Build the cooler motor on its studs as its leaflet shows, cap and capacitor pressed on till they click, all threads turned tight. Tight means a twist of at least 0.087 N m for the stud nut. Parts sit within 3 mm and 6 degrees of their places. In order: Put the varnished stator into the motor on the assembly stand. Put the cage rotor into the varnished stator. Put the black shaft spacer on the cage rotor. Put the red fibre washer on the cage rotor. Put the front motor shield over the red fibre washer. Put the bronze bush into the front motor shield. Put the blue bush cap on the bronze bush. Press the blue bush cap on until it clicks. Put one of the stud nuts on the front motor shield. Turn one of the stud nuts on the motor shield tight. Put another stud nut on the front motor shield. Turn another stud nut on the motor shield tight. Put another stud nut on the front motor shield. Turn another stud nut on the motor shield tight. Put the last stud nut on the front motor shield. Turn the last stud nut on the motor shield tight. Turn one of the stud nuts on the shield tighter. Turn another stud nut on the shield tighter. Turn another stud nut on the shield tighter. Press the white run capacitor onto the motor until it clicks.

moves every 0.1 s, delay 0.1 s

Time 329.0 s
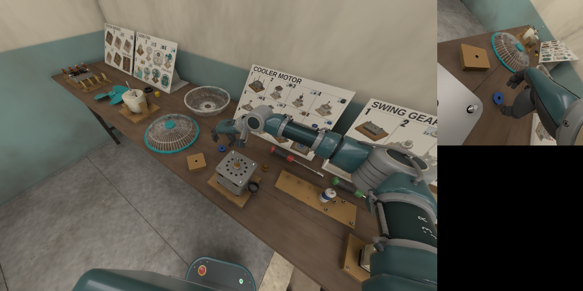C550 R508621359496599515411490545050t515514624i523579626m506579625r490540566l479539560e591569287

R494529505488500497500
R497521501495500498500
R500512498499500499500
R499506499
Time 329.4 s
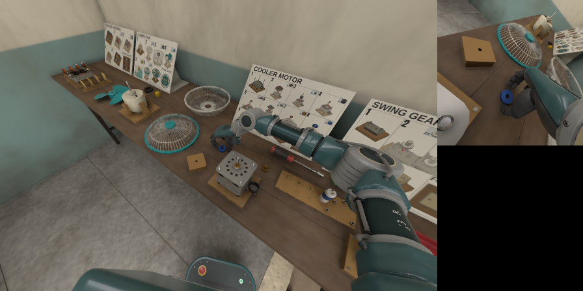C550 R507632360500600500411500545050t515514624i523579626m506579625r490540566l479539560e584573291

hold
hold
R499501499
Rt500501500
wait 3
Rt500502500
hold
hold
Rt500506500i500495500m500495500
hold
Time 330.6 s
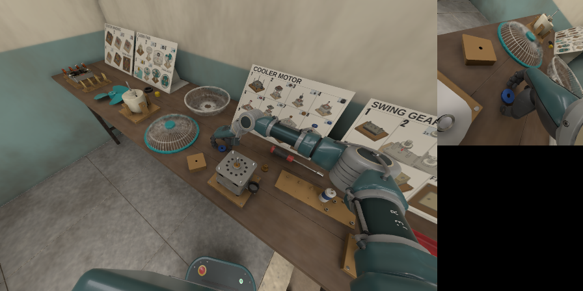C550 R507633360500600500411500545050t515514624i523579626m506579625r490540566l479539560e583573291

Ri500495500m500495500
Rt500505500i500494500m500495500
Ri500494500m500495500
Rt500505500i500494500m500495500
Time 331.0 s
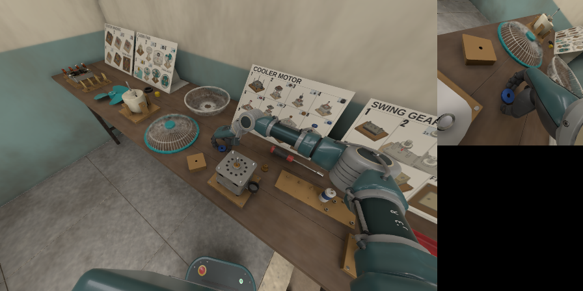C550 R507633360500600500411500545041t515517625i523572626m506573625r490540566l479539560e583573292

Rt500506500i500494500m500495500
Ri500494500m500495500
Rt500507500i500494500m500495500
Rt500505499i500498499m500499499
